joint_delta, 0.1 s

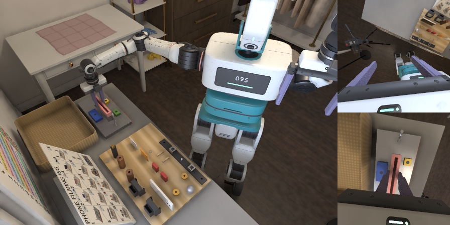R joints 107 118 -111 80 -97 83 -95, 152 -716 86, 0 0 -100, -85 52 0, 29. L joints 162 33 -117 90 147 -109 52, 325 183 536, 0 0 -100, 0 -100 0, 128. Torso joints 386. Base. Camera 915 -40 1052, -63 -22 -75, -32 95 -1

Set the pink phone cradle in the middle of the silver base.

R521501465492494480498495 L500499500496501497499500 T498
